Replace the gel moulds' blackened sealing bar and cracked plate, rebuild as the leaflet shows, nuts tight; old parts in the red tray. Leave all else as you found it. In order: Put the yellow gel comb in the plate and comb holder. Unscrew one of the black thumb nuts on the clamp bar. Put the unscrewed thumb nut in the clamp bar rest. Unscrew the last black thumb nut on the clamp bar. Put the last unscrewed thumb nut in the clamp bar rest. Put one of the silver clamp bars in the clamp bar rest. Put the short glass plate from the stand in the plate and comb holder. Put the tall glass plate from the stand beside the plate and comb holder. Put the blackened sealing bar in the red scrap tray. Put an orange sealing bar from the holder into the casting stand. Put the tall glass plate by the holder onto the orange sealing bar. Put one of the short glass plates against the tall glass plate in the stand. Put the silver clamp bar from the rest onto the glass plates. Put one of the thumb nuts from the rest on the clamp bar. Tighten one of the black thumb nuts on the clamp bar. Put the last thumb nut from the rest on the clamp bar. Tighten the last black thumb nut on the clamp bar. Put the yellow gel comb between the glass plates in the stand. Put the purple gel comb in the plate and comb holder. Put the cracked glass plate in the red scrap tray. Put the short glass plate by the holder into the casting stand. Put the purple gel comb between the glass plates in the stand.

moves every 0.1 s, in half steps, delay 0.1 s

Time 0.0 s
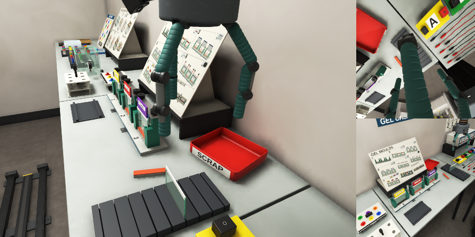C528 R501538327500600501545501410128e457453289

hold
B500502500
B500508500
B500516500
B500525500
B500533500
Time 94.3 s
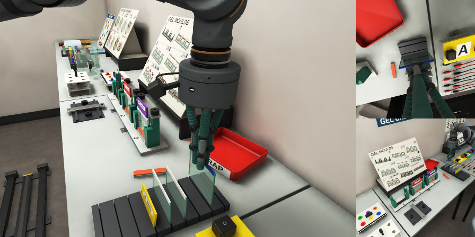C528 R508571339501600501581500442006e450491343

hold
hold
R500502500
R500506500
R502508501
R502508501
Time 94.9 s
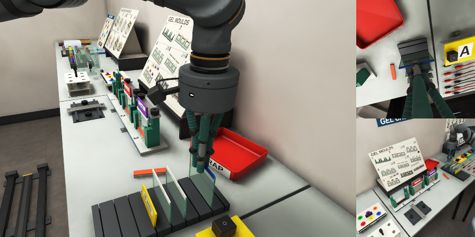C528 R509573339501600501581500442006e450491343

R500506500
R500506500499500497500
hold
R500500500500500500500
R500498500
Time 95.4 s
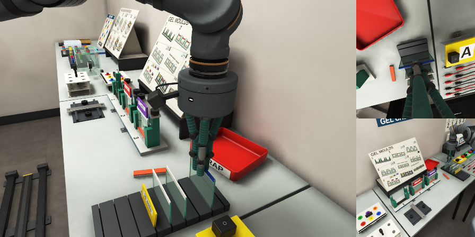C528 R509574340502600500581499442006e450491343

hold
R500500500
R500506500
R500512500
R500512500
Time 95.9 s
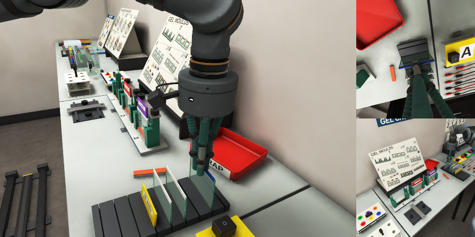C528 R509575339501600500581499442006e450491343

R500510500
hold
R500502500500500500519
hold
hold
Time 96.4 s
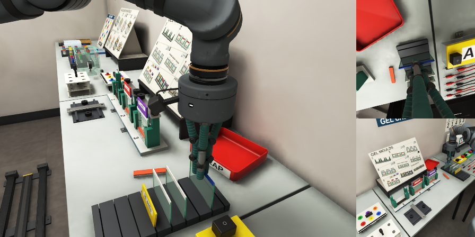C528 R509577339501600500581499442010e450492343

hold
hold
hold
hold
hold
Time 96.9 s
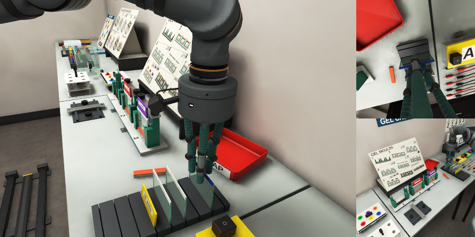C528 R509577340501600500581499442025e450492343

R500486500
R500470500
R500450500
R496434505
R487418521
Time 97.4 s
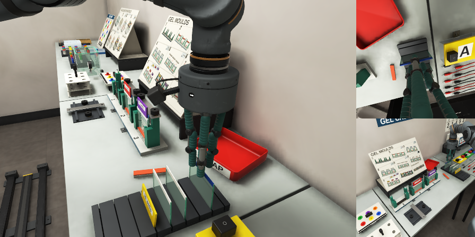C528 R509567340502600500581499442025e449488344

R477414539500500500515
R465424560
R456440576
R450458587
R446472592
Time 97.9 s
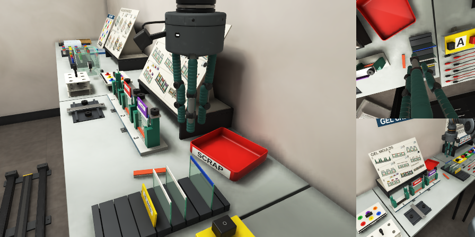C528 R500549354502600501581498442040e439470353

R443484595e458458543
R445490595499498502500e461466542
R446496594
R445500595
R445506595
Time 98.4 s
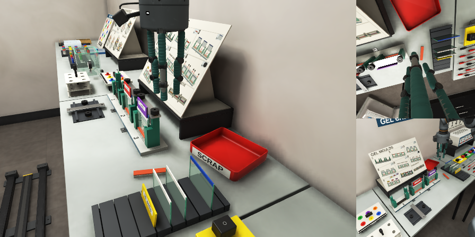C528 R485546379502600500582499442040e427460366

R446508594
R446510594501498503500
R445512595
R445512595
R446512594
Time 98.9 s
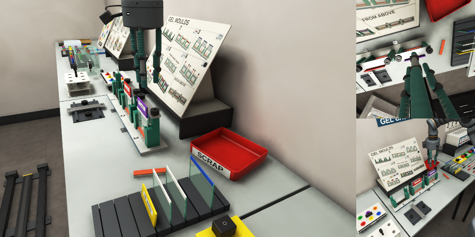C528 R469549408501600500582499443040e419457379

R446512594
R447512594
R446514594
R446514594502498501500
R446514594
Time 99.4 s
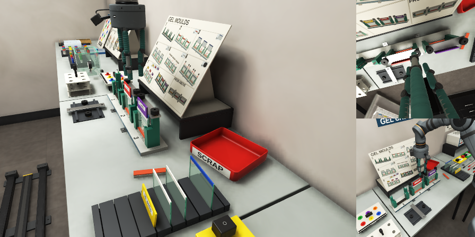C528 R454552433500600500583500444040e413458395

R446512594
R446514594
R447518594500498500500
R448526592
R450536587
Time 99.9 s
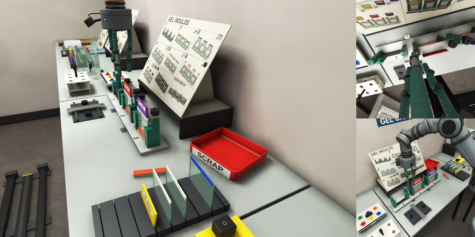C528 R439557458500600500583500444040e408463413

R458550577
R467562561
R480566535
R493564515
R501560503
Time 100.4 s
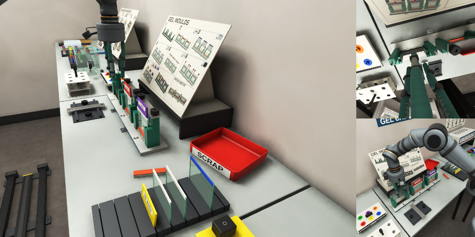C528 R431571472500600500583500444040e406473426

R503558499
R501556498
R500554500
R500540500
R500526500
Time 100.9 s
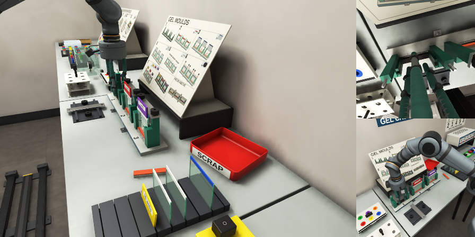C528 R431587472500600500583500444040e408480429

R500512500
hold
hold
R501500498500500500479
hold
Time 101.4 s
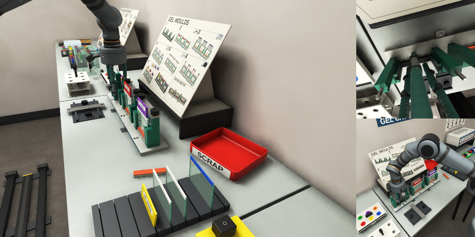C528 R431589472500600501583500444039e408481429

hold
hold
hold
hold
hold
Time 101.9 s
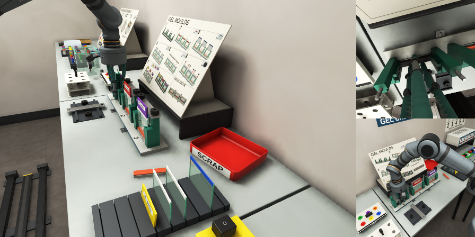C528 R431589471500600500583500444025e408480429

R500500500500500500490
R500498500
R500486500
R500470500
R500458500
R500450500
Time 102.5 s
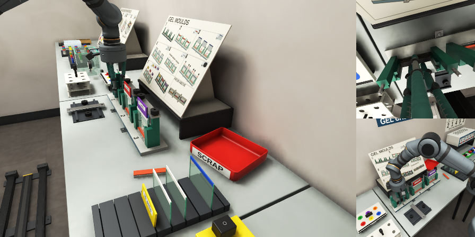C528 R431585471500600501583500444025e408477428

R500446500
R500444500
R500438500
R503432497
R509418484501498498500
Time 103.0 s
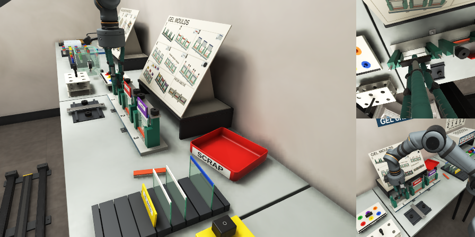C528 R431569471500600501583500444025e405470424

R521408469
R534414448503498497500
R548432432504496495500
R559454418504494495500
R563474413504494495500
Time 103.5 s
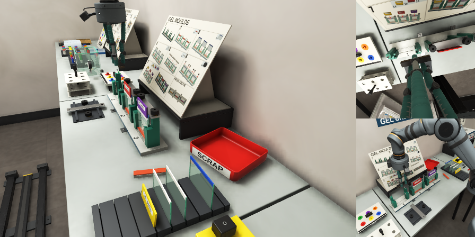C528 R440548459504600504585499447025e405458407

R565490412504494495500
R568500411504494493500
R570510411503496492500
R571516414504496493500
R572520417504494493500
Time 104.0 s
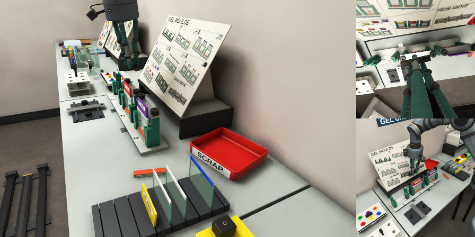C528 R458547435510599509587496451025e411455389

R572524417505494491500
R573526419505496491500
R573528421504496493500
R576528424504494493500
R578530425503494491500
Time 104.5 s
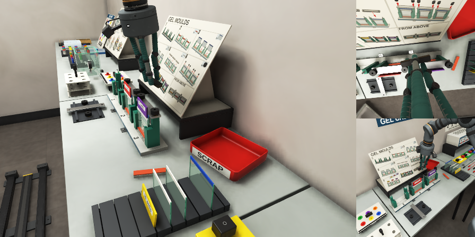C528 R479554413516598514589492456025e421458376

R580530425503496491500
R579528427505496491500
R581528428505494491500
R583528429505494491500
R582528430505496491500
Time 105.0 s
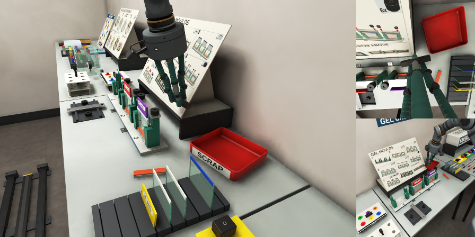C528 R500562393522596518591487460025e435468364

R582528430503496491500
R581534434503496491500
R575542441504496493500
R557550456504498495500
R539554473502498494500
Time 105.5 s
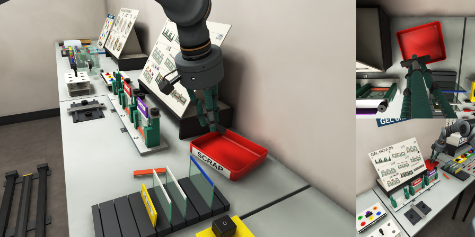C528 R521572375526594523592483463025e447485353

R518542489
R505528497
R499512502
hold
hold
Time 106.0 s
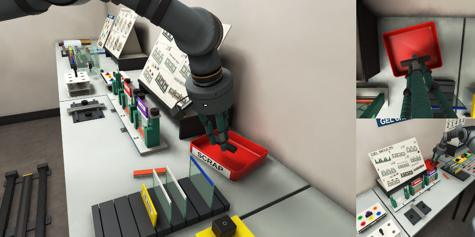C528 R525580373528593523591481464025e449490352

hold
R499512502
R500526500
R502538501
R500544500
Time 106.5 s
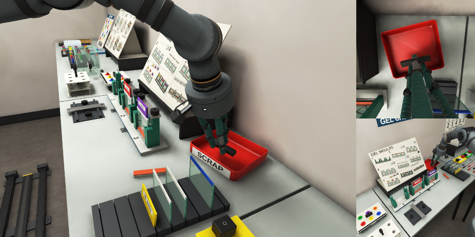C528 R525586373528593523591482464025e450493352

R500536500
R500524500
hold
R500504500500500500510
R500500500500500500508
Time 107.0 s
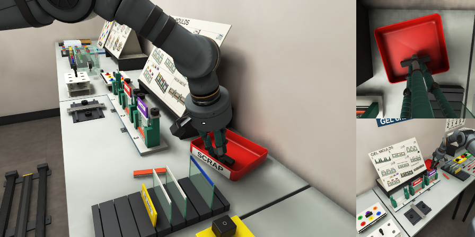C528 R525591373528593523591481464026e451496352

hold
hold
hold
hold
R500488500
R500472500
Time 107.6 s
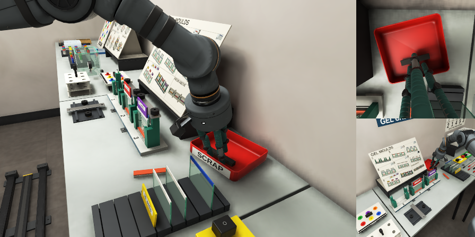C528 R525590373528593523591481464033e451496352

R500454500
R496442499
R483446494496490501500
R463458490489476503500
R434474482480458504500
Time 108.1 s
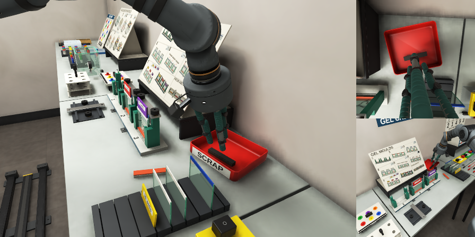C528 R521577372526594522594480472033e447486351

R409484476473442506507
R396490470472434508500e463448492
R394494469473430512500e461458491
R397496468474430515500
R400498471478434514500
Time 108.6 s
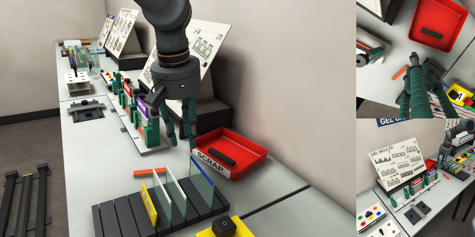C528 R495574364511599509593487534040e437472350

R413504477483442513500
R432510482487454513500
R460516489492472510500
R480518496496488507500
R494512498
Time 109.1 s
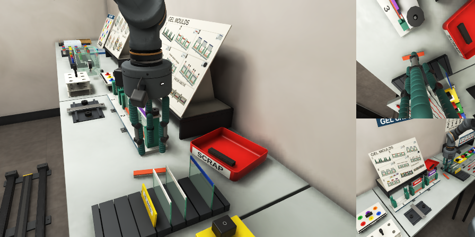C528 R480577360501600501576498565040e433468350

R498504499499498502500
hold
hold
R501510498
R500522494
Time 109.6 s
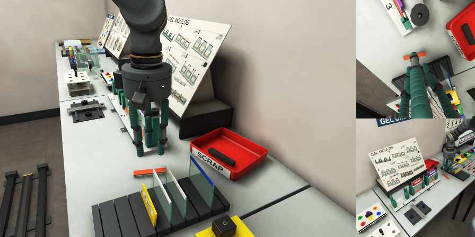C528 R480578360500600501576499565040e433469350

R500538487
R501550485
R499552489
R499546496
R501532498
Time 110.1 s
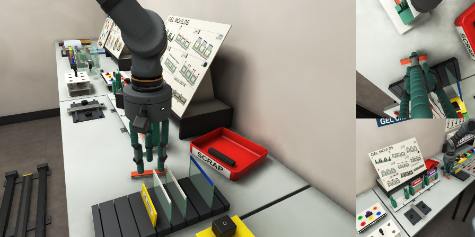C528 R480591357500600501576500565040e438475349

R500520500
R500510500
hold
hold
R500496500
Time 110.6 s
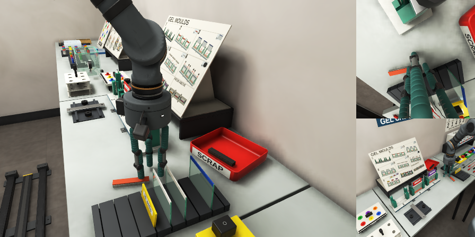C528 R480591357500600500576500565040e439476350

R500482500
R499458497
R492444493
R478454484
R466478474
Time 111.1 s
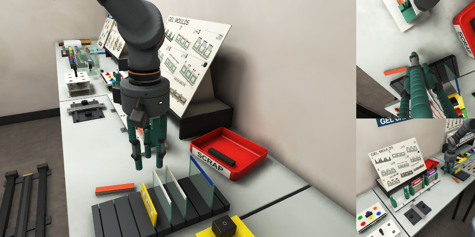C528 R478582355501600501576499565040e434469347

R458510467500502500500
R456534466
R470548477
R486550491
R496540499
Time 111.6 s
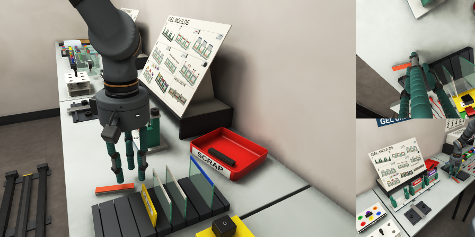C528 R469590349501600501576499564040e433470343

R500526500
R502518501
hold
hold
hold
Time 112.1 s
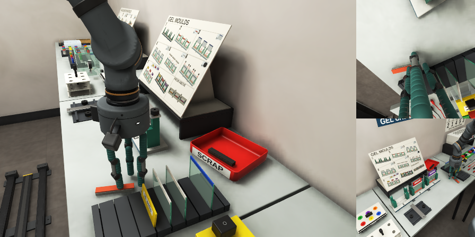C528 R469592349500600499577501564040e434471344

R503506499
R503492499
R499466497
R493446496
R485452489
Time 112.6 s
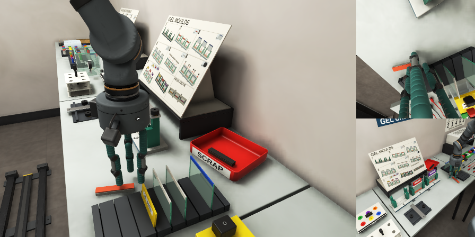C528 R469585348501600500576499564040e430467343

R477476482503498499500
R470510475
R468536475502498501500
R478550484
R490550492
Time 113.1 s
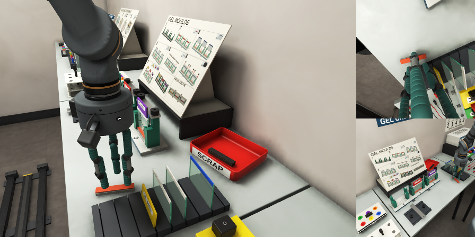C528 R462589342501600502575498566040e428466338

R498538499
R500524500
R500512500
hold
hold
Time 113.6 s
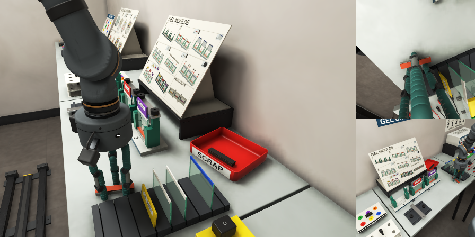C528 R462594342501600501575498566040e431470338

R498500499500500500500
R498494499498500499479
R498494499
R500496500
hold
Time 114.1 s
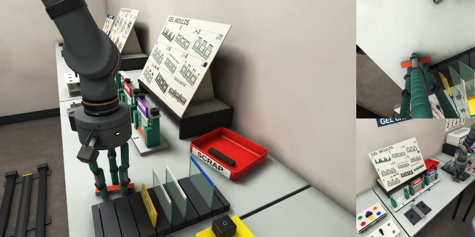C528 R461593342501600500575499566027e431469339

hold
hold
hold
R500500500500500500490
R500498500
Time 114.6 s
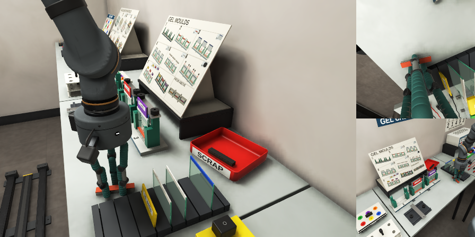C528 R461593342501600500575499566025e431469339

R500486500
R499470504500502500500
R492446516500506500500
R486430535499512502500
R475430561501518503500
